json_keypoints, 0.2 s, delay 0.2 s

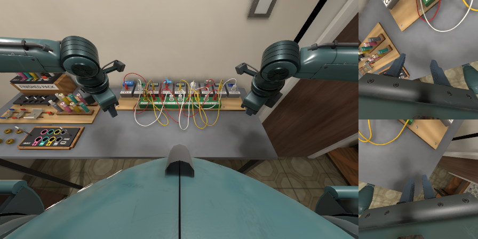R 410 -256 145, 24 -24 -94, 66 -67 34, 20. L 416 252 150, 24 23 -94, -68 -65 -33, 60. Base. Head 0 52. Camera 105 0 475, 62 0 -79, 0 -100 0
{"right": {"points": [381.5, -226.9, 258.2, 396.5, -242.6, 138.5, 423.0, -269.5, 152.1]}, "left": {"points": [387.5, 224.1, 263.2, 388.8, 225.9, 136.7, 443.1, 278.0, 163.1]}, "base": [0.0, 0.0, 0.000], "head": [0.002, 0.906]}

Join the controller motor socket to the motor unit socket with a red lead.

{"done": true}
